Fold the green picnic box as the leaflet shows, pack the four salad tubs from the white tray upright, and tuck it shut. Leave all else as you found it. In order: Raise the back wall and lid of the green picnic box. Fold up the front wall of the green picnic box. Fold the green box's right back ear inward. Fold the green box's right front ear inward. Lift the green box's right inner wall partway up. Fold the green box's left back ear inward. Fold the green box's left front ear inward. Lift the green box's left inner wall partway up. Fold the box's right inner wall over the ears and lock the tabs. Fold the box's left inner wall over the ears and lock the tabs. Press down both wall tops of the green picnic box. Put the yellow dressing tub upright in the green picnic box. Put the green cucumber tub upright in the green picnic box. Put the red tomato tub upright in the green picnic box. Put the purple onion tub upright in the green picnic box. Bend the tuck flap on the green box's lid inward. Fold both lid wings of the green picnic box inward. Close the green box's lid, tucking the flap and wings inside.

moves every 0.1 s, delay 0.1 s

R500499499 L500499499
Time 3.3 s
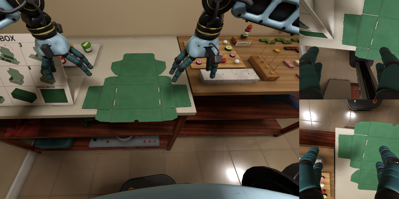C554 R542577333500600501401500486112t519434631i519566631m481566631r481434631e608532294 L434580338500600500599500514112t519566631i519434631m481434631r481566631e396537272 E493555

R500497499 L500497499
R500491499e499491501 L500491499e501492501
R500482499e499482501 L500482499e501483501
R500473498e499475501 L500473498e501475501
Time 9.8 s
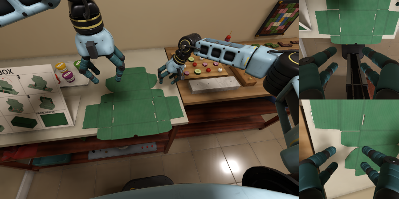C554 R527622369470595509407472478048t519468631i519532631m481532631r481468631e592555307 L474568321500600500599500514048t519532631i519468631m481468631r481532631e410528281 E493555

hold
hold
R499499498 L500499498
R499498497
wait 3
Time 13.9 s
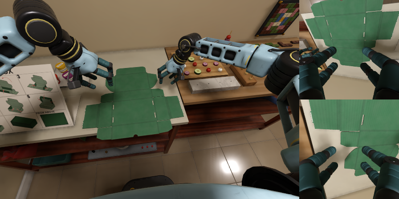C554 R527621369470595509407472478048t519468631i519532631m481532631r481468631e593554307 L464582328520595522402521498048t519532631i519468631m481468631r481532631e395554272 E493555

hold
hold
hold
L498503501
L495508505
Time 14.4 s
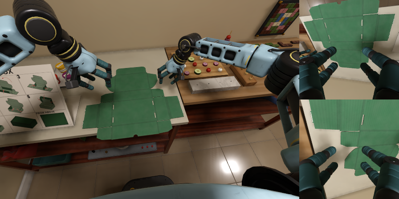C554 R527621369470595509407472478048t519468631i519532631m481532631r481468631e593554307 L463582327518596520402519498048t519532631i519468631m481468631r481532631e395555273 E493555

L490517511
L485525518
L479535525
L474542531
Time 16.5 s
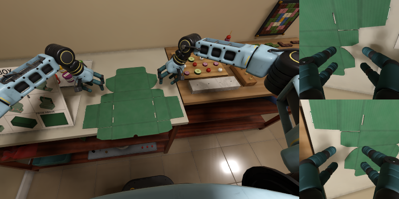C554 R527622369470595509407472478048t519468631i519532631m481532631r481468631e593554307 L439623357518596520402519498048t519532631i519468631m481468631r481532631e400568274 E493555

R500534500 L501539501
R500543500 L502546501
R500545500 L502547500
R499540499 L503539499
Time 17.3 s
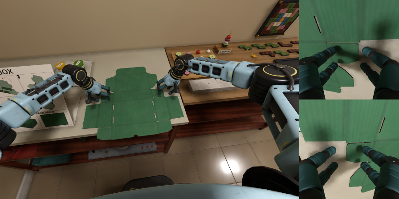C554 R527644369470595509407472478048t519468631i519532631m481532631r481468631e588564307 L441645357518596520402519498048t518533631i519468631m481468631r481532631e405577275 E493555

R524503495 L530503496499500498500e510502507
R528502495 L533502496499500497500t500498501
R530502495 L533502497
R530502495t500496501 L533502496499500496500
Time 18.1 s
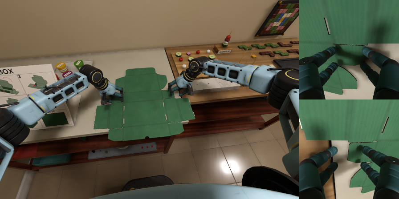C554 R544645367470595509406473478046t518470631i519532631m481532631r481468631e599564303 L460645356521596518403522498048t518532631i519468631m481468631r481532631e411578280 E493555

Rt500495501 Lt501499500
hold
Rt501492501
Rt501491501
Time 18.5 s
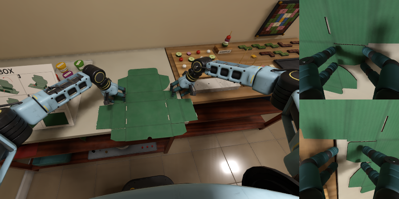C554 R546645367470595509407472478044t518472631i519532631m481532631r481468631e601564302 L462645356522596518403523498048t519532631i519468631m481468631r481532631e413579280 E493555

Rt501490501
R500499498t500490501
R497495498
R490492499
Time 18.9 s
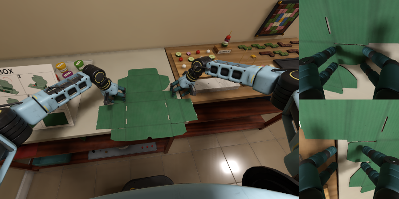C554 R546644367470595509406473478049t519467631i519532631m481532631r481468631e601564302 L462645356522596518403523498048t519533631i519468631m481468631r481532631e412579281 E493555

R481490499
R473491499t500504500 Lt500498501
R469495498t500506499 Lt500497501
R473501499
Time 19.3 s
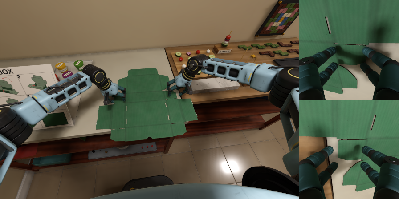C554 R539642366470595509406472478052t519463632i519532631m481532631r481468631e599563303 L462645356522596518403523498049t519533631i519468631m481468631r481532631e412579280 E493555

R481508499
R491511500t500501500
R498509502t500501500 L504504500500499498500
R502505504 L505504501
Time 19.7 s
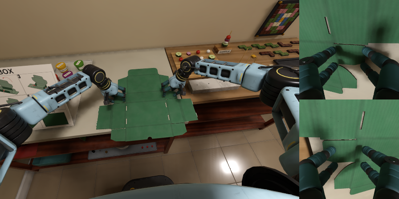C554 R533644366470595509406473478048t519468631i519532631m481532631r481468631e594564305 L462645356522596518403523497048t519532631i519468631m481468631r481532631e412579280 E493555

R504504506500499501500 L507504502500498498500t501498500
R505503509500498501500 L508504504
R505503510 L508504505500498499500
R505503508t499498501 L508504504t500496500
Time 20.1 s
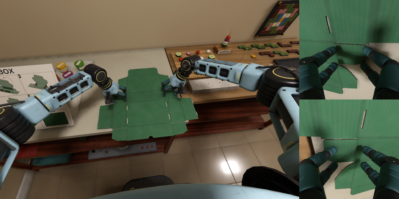C554 R534644369470595508407473477046t519470630i519532631m481532631r481468631e593565306 L463645357522596518403523496049t519533631i519468631m481468631r481532631e414579282 E493555

Rt499497501
L504503501501499498500
Rt500496502 Lt499495500
Rt500495502
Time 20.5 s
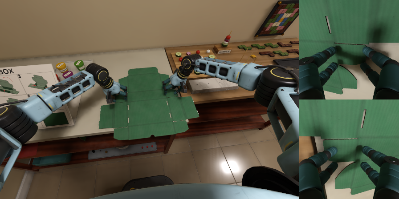C554 R535644370470595508407473476046t518470631i519532631m481532631r481468631e592565306 L464645358521596518403523494049t519533631i519468631m481468631r481532631e415579283 E493555

hold
hold
hold
R499498501t500495500 L503497501
R497492503 L503490502501501499500
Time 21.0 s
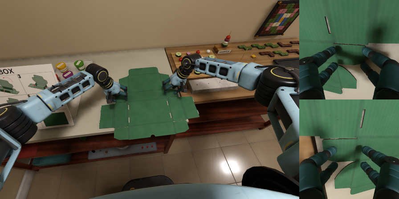C554 R535644370470595508407473476047t518469632i519532631m481532631r481468631e592565307 L464645358522596518403523494048t518532631i519468631m481468631r481532631e415579282 E493555

R496483506500502503500 L503479500502502500500
R497476509500505505500t500501500 L503470495503504501500
R500478512499510510500t500503500 L505473484505509504500t500502500
R504484515499516515500 L509481474507515508500t500503500
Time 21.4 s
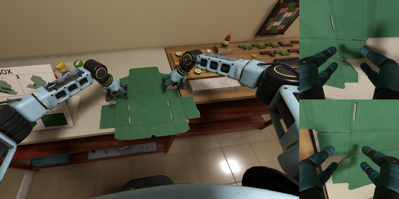C554 R534638372467594509407469479051t518465632i519532631m481532631r481468631e592563305 L465638356522596520403523498044t518529631i519468631m481468631r481532631e413577281 E493555

R508492518498520518500 L513489463509522512500t500503500e484490493
R510495520498522520500 L517493456511528515500e484492491
R511496521497523520500 L520494450513531516500e485493491
R510496520498523521500 L520494448514533517500
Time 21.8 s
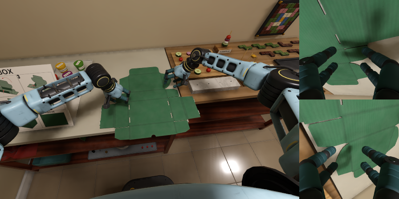C554 R536635379451586515413451501049t518467632i519532631m481532631r481468631e594565304 L470634345514595526403507525047t518532631i519468631m481468631r481532631e407574278 E493555

R510496520498523520500 L520494447514533517500
R509497519498523520500 L519495447514534518500
R508500517498520517500 L519496447514534518500
R505505513499515514500 L520496447514533518500
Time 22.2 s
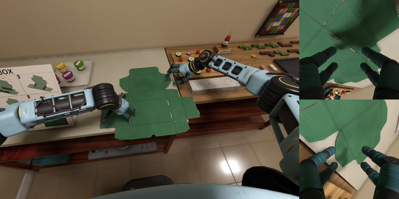C554 R539634386438574527430432524049t518467632i519532631m481532631r481468631e596570302 L476632328507592539421482558047t518532631i519468631m481468631r481532631e403573276 E493555

R500515508500509508500 L524499448514532516500
R496522504500505504500 L528502451514531514500
R495519502 L535509457514529511500
R496513501 L542515464513527508500
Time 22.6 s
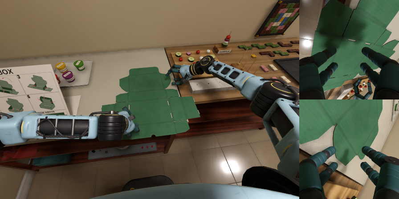C554 R539639390434568533440426532049t518467632i519532631m481532631r481468631e594575301 L485632312507586551452458577047t518532631i519468631m481468631r481532631e404574277 E493555

L547520469513525506500e537517517
L547523473512523505500
L542524478511520504500
L535526484510516503500
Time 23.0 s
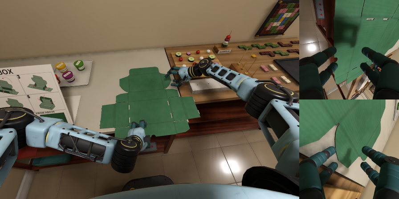C554 R538641390435568534441426532049t518467632i519532631m481532631r481468631e591577302 L500638302517578560479443580047t518532631i519468631m481468631r481532631e416579282 E493555

R499499498 L525530493509510502500
L515531502508505501500
L506525513
L501515522503500500500
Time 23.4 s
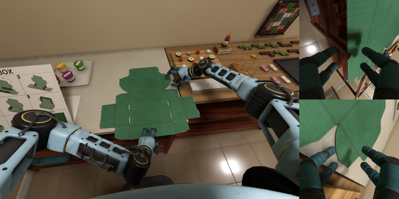C554 R538641390435568534440426532049t518467632i519532631m481532631r481468631e591577302 L509648301522572566490434575047t518532631i519468631m481468631r481532631e426586283 E493555

L497506526
L496498525
L496488517
L498476509499500499500
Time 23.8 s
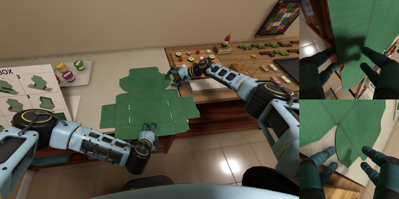C554 R538641390435568534440426532049t518467632i519532631m481532631r481468631e591577302 L509650309522571567490433574047t518532631i519468631m481468631r481532631e426585284 E493555

L499463504498500499500
L499452503496500499500
L498446504495500499500
L499443506494500499500
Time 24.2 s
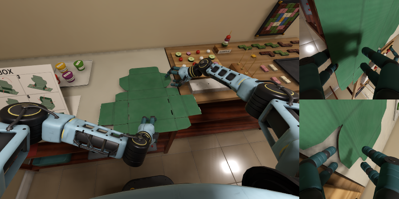C554 R538641390435568534440426532049t518467632i519532631m481532631r481468631e591577302 L508638311522573565490436576047t518532631i519468631m481468631r481532631e423580286 E493555

R498499499 L498445507494500500500
R496499500 L499449508494500500500e494469508
R490499502 L499460506
R484499504 L499472504497500499500
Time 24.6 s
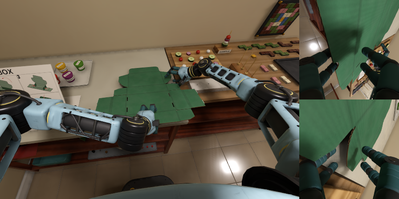C554 R537641390435568534440426532049t518467632i519532631m481532631r481468631e591577302 L508620313523577560489441580047t518532631i519468631m481468631r481532631e420570288 E493555

R479499505
R478498506 L499498499500500499500m500501499
R484498504 L499512496502500500500
R491498501t500501499 L500525493503500500500
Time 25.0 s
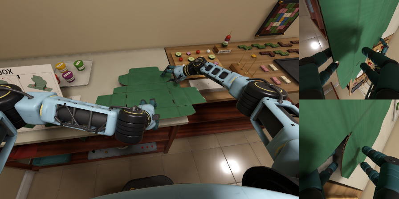C554 R531641392434568533441426532049t518467632i519532631m481532631r481468631e586577304 L508616314523578558489443581047t518532631i519468631m481468631r481532631e419566289 E493555

L501538490504500501500
R499499499 L501547488505500501500
L501549488506500501500
L500548490506500500500
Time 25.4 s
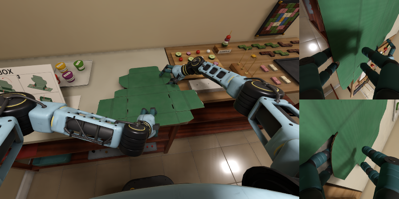C554 R530641393435568534440426532048t518468631i519532631m481532631r481468631e584577305 L508628312522575562489439578047t518532631i519468631m481468630r481532631e421572288 E493555

R499499498 L500545491505500500500m500500501
L500542492504500500500
L500536492
L500530490502501500500
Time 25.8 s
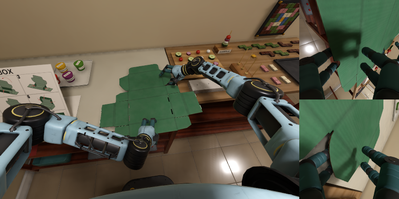C554 R530641393435568534440426532048t518468631i519532631m481532631r481468631e583577305 L509644309522571566489434574047t518532631i519468631m481468631r481532631e424581285 E493555

Rt500500501 L501520483
L502510476
L503496474501500500500
L503484477502500501500
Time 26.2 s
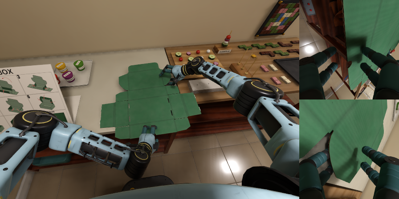C554 R530641393435568534440426532048t518468632i519532631m481532631r481468631e583577304 L509650304523571567490433574047t518532631i519468631m481468631r481532631e426586283 E493555

L502472484504499500500
L501465491505498499500e503492506
L499468499505494495500
Rt500500499 L498477507503489491500
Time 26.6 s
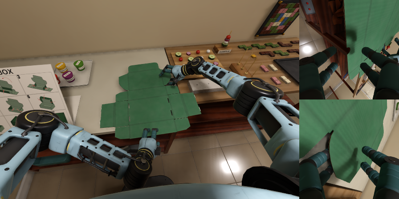C554 R530641393435568534440426532048t518468632i519532631m481532631r481468631e583577305 L510641299522568570489430571047t518532631i519468631m481468631r481532631e428586284 E493555

L498486515501482483500
L497492521499476477500
L497494526498471471500
L497495528497468468500
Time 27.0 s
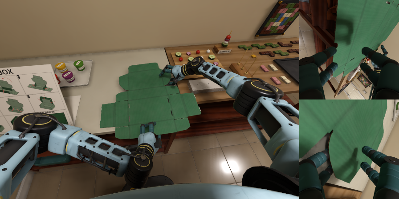C554 R530642393435568534440426532048t518467631i519532631m481532631r481468631e583577305 L509636304519563575460435565047t518532631i519468631m481468631r481532631e426588282 E493555

L496495529497467467500
Rt501501500 L496496529498466467500
L496495530498466467500
L497495529498467468500
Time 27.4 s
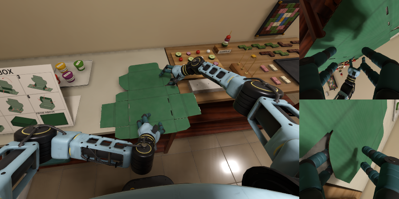C554 R530642393435568534440426532048t519468631i519532631m481532631r481468631e583577305 L508635315512560579419460543047t518532631i519468631m481468631r481532631e425594277 E493555

Rt500501500 L497495526498471470500e508513491
L498496523499475475500
L498497517499482481500
L498498511500488488500
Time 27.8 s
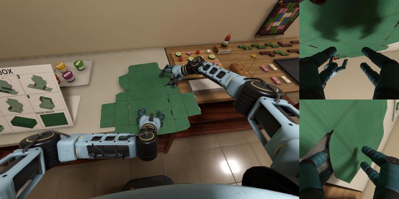C554 R530641393435568534440426532048t519468631i519532631m481532631r481468631e583577305 L507633324505559581401491512047t518532631i519468631m481468631r481532631e428599273 E493555

Rt499500501 L499498505500493493500
hold
hold
hold
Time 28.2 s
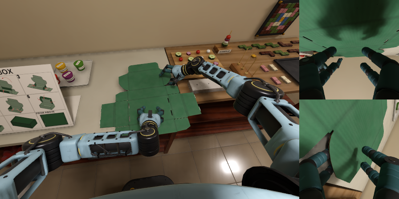C554 R530641393435568534440426532048t518468632i519532631m481532631r481468631e583577305 L507633326503559581400500504047t518532631i519468631m481468631r481532631e430600272 E493555

L499504503
Rt500501499 L499509508
L499518515
L499524519
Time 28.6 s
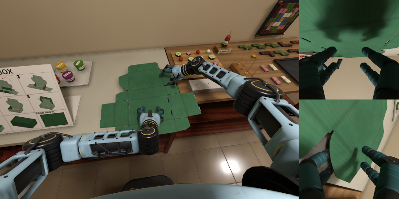C554 R530641393435568534440426532048t518468631i519532631m481532631r481468631e583577305 L507635328503559581400500504047t518532631i519468631m481468631r481532631e430601272 E493555

L499526516
R499498498501499501500 L499524509
R500496496503497502500 L499516502
R500494494506494505500 L499510499
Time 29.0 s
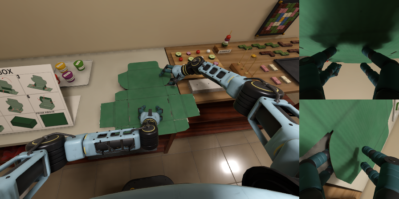C554 R530641393434567534441426531048t518468631i519532631m481532631r481468631e583577304 L507643333503559581400500503048t518532631i519468631m481468631r481532631e431601271 E493555

R500490491510489509500
R501487488515484512500
R500482485520480514500t501501500 Lt501500500
R500480482524477514500
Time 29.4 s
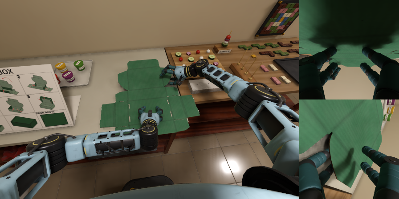C554 R530638391423556532445417513049t518467631i519532631m481532631r481468631e585580303 L507644333503558581400501504048t518532631i519468631m481468631r481532631e431602271 E493555

R498479479527475512500t501502500 Li500499500
R497478477528474509500t500503500
R496478475528474506500t500504500
R496477475528474503500t500505500 Li500499501
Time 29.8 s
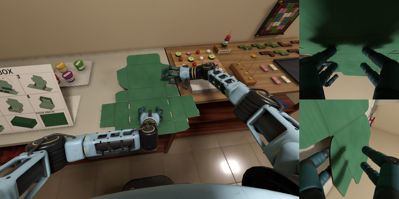C554 R529631384409537522458413473051t519465631i519532631m481532631r481468631e586584301 L507644333503559581400500504048t518532631i519468630m481468631r481532631e431602271 E493555

R496477473528474500500t501506499
R495476472528474498500t501507499
R496475469528475497500 Li500498501
R497476467528476496500t500507499 Lt502499500
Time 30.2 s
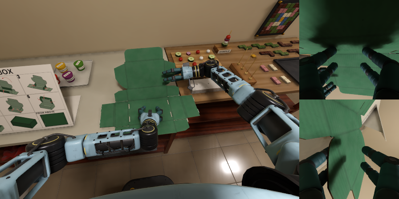C554 R528623375406532505472429435050t519466631i519532631m481532631r481468631e588583300 L507644333503559581400500504048t518532631i519469631m481468631r481532631e431602271 E493555

R499478464528478495500
R501480461528480495500t499507499
R503484456528483496500
R505488452528485497500
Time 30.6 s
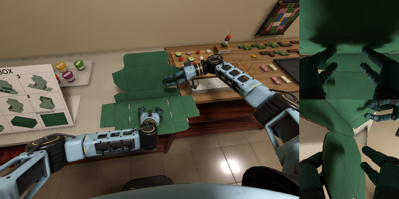C554 R529616363408538494488456411047t519469631i519532631m481532631r481468631e599581296 L507644334503558581400500504048t519532631i519468631m481468631r481532631e431602272 E493555

R506495448528487496500e542489466
R506502447528489496500t500503500
R505511447527492495500t500502500
R504517450526494495500t500501500 Lt501500501
